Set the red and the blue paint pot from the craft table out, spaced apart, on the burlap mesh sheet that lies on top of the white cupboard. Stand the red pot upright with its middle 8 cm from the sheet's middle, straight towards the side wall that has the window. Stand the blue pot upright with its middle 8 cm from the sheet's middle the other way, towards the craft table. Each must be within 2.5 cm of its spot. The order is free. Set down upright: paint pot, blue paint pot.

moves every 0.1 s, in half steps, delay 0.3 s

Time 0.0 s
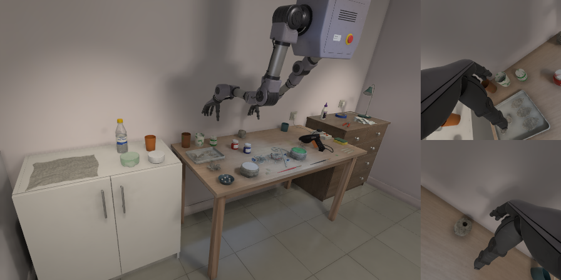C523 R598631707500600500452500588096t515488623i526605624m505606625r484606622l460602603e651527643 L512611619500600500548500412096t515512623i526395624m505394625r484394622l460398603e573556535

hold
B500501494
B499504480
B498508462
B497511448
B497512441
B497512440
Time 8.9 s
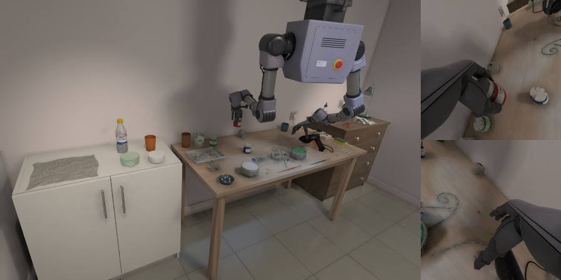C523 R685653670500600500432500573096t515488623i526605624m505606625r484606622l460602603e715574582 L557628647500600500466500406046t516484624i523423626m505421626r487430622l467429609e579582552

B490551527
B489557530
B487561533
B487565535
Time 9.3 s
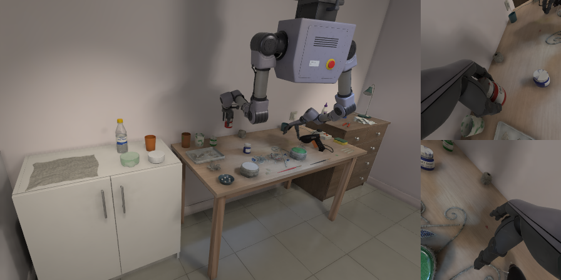C523 R663653666500600500428500569096t515488623i526605624m505606625r484606622l460602603e701574581 L538628637500600500471500404046t516484624i523423626m505421626r487430622l467429609e567582545

B487564534
B487564534
B487561533
B489555530
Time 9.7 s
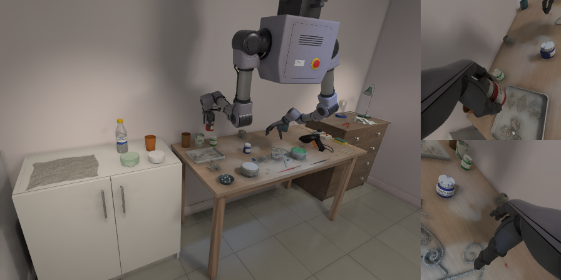C523 R626654656500600500421500562096t515488623i526605624m505606625r484606622l460602603e674574576 L504628614500600500481500402046t516484624i523423626m505421626r487430622l467429609e543582527

B490548526
Lt502471493m500512497 B492539521
B495530516
B497519510
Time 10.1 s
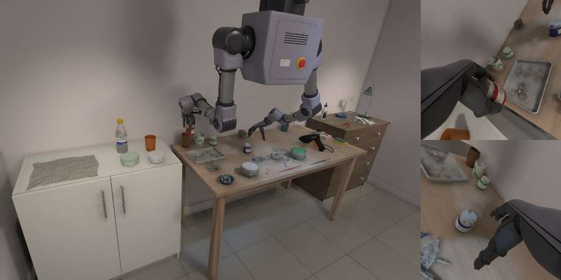C523 R592654644500600500416500554096t515488623i526605624m505606625r484606622l460602603e646574568 L474628590500600500490500400046t516484624i523423626m505421626r487430622l467429609e521582506

B499509505
hold
hold
hold
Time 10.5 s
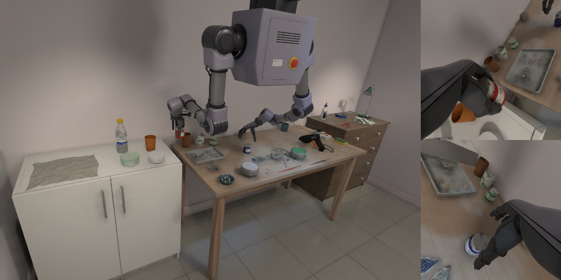C523 R577654637500600500414500551096t515488623i526605624m505606625r484606622l460602603e632574563 L462628579500600500494500400046t516484624i523423626m505421626r487430622l467429609e511582495

hold
hold
hold
R504538499t500501500i500499500m500499500r500499500l500499501
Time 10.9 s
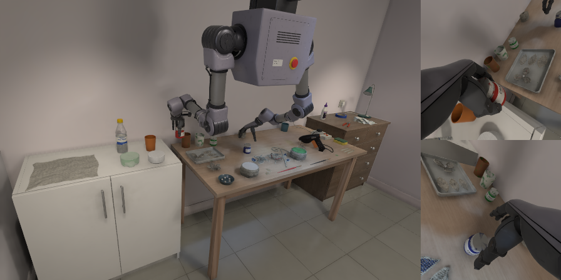C523 R577653638500600500414500551096t515488623i526605624m505606625r484606622l460602603e632574563 L462628579500600500494500400046t516484624i523423626m505421626r487430622l467429609e511582495

R511574495t500504501i500496501m500495500r500495500l501497502
R509588495t500508501i499493501m500492500r501492500l501494503
R507578497t500510501i499491501m500490500r501490500l502493504
R502560498t500511500i499490500m500489500r501490500l502492503
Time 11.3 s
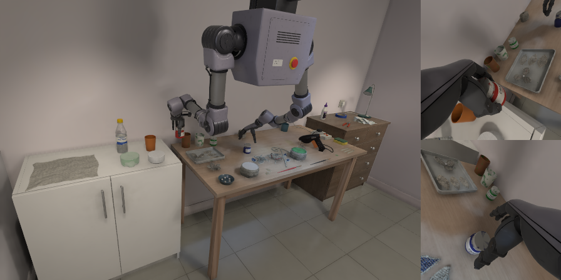C523 R578659638500600500414500550096t515489623i526604625m505606625r484605622l460601604e630575563 L462628579500600500494500400046t516484624i523423626m505421626r487430622l467429609e510582495

R500536500t500510500i499490500m500489500r501490500l502492503
R502516500t500510500i499490500m500489500r501489500l502492502
Rt500511500i499490500m500489500r501489500l502491501
Rt500512500i499489500m500489500r501489500l502490500
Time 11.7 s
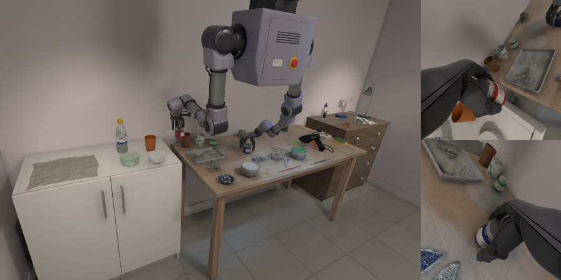C523 R579674637500600499414500550077t515501624i525592626m505593625r485593622l463592608e619576568 L462628579500600500495500400046t516484624i523423626m505421626r487430622l467429609e510582495

R498500500t500511500i499490500m500489500r501489500l502491500
Rt500510500i499489500m500501500r501489500l502490500
Rt500499500i500499500m500499500r500495500l501495500
Rt501511499i500496499m500497499
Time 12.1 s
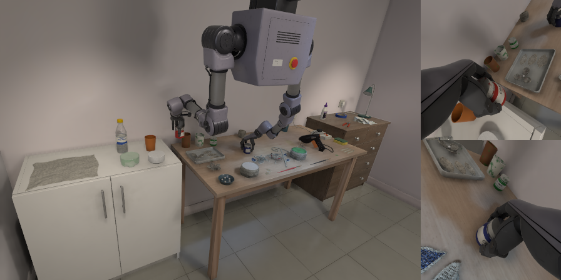C523 R579675637500600500414500550051t515514624i523579626m505580625r486579622l465579609e617576569 L462628579500600500494500400046t516484624i523423626m505421626r487430622l467429609e510582495

Rt502521496i499490498m500492498
Rt503529494i499485497m500491498
Rt502527494
R500496500t502529493i499482496m500488497r500498500l501498500
R498478500500498500500t503528493 Lt501471493i499516497r500502500
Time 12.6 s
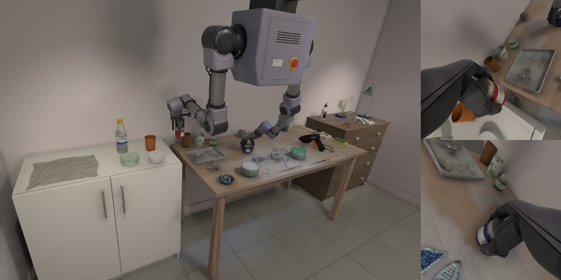C523 R579675637500600500414500550048t515515624i523577626m505580625r487572622l466573609e617576569 L462628579500600500494500400046t516484624i523423626m505421626r487430622l467429609e510582495

R494456497500496500500
R481432489500492500500t504529493r500496499
R465416479500490502500
R449416473500490502500
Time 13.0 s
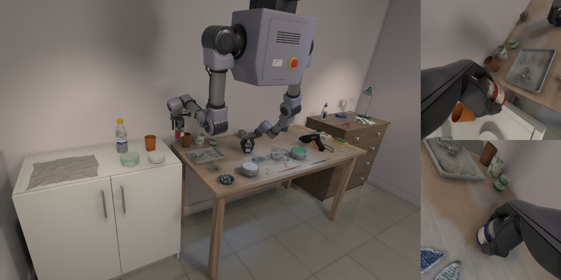C523 R579673637500600500413500550047t514516624i523577625m505579625r487572622l467572609e618577568 L462628579500600500494500400046t515484624i523423626m505421626r487430622l467429609e510582495

R438422467500490502500
R431430462500490502500
R429440460500490500500
R425444457498488500500
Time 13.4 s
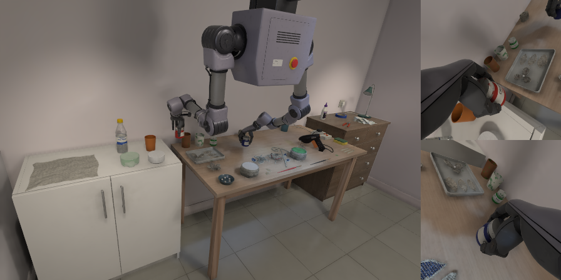C523 R572657633500600500410500544047t515516624i523576625m505579625r487571622l467571609e628576561 L462628579500600500494500400046t514484624i523423626m505421626r487430622l467429609e510582495

R419446456498488502500
R419450456500490502500
R417452456500490502500
R418456454498490502500 Lt504471493i499516497r500501500
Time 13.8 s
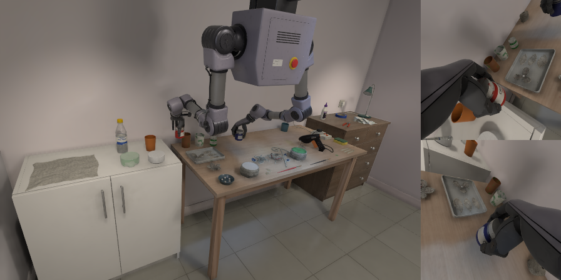C523 R557643624501600501407500537047t515516624i523576625m505579625r487570622l467571609e627578555 L462628579500600500494500400046t514484624i523423626m505421626r487430622l467429609e510582495

R419460456498490500500
R429466460500490500500
R440472467500492502500
R466484481
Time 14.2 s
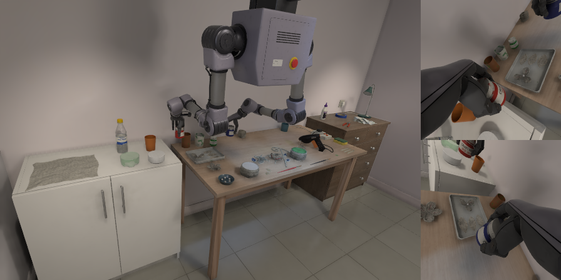C523 R542634615500600501405499531047t515516624i523576625m505579625r487570622l467571609e616581550 L462628579500600500494500400046t514484624i523423626m505421626r487430622l467429609e510582495

R489494494500498500500
hold
hold
hold
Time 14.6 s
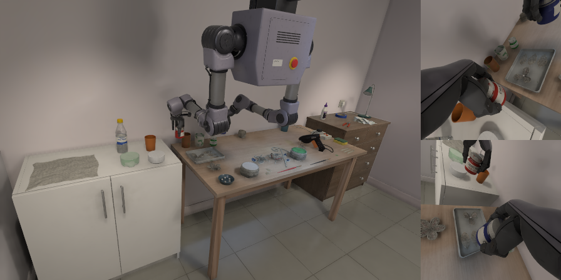C523 R527628607499600500403499525047t515516624i523576625m505579625r487570622l467571609e606583545 L462628579500600500494500400046t515484624i523423626m505421626r487430622l467429609e510582495

hold
B500501500
B501506502
B503514504
B505522505
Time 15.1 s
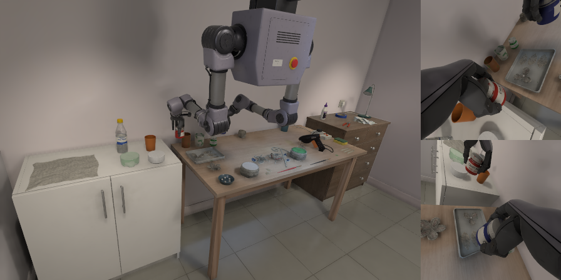C523 R527628607500600500403499525047t515516624i523576625m505579625r487570622l467571609e605583545 L462628579500600500494500400046t515484624i523423626m505421626r487430622l467429609e510582495

B506529507
B507537509
B507543511
B508549512
